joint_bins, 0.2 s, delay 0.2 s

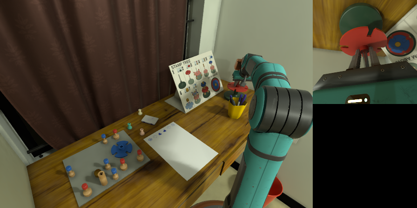R joints 73 4 97 8 47 -15, 303 -716 104, 25 -47 -85, 88 47 0, 25. Camera 119 359 617, 52 -64 -56, -79 -61 -4

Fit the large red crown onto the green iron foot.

129 129 127 134 131 117 54
